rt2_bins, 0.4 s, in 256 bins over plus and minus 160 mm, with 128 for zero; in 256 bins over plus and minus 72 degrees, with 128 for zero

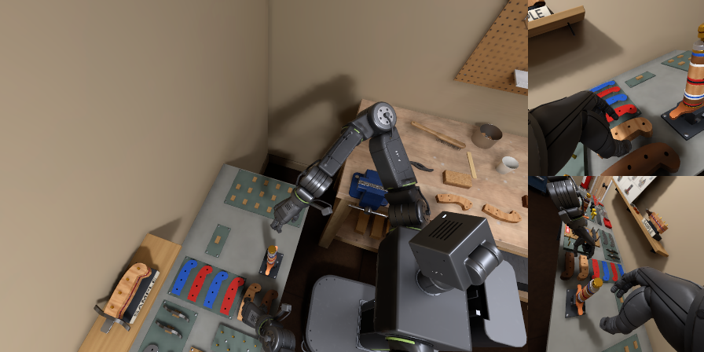R 431 -107 253, -2 -1 -100, 73 68 -2, 42, tips 12 12 105, 20 67 106, 5 66 106, -8 34 56, -18 33 50. L 474 122 83, 0 -40 -92, -99 12 -5, 24, tips 13 -14 104, 13 -64 106, 6 -36 62, -8 -34 55, -18 -33 50. Base. Camera 409 237 1122, 14 -50 -86, -97 -25 -1

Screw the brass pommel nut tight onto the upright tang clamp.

1 128 128 128 128 128 128 123 128 128 128 128 128 128 128 128 128 128 128 128 128 128 128 128 128 128 128 128 128 180 128 128 128 128 128 128 128 128 128 128 128 128 128 128 128 128 128 128
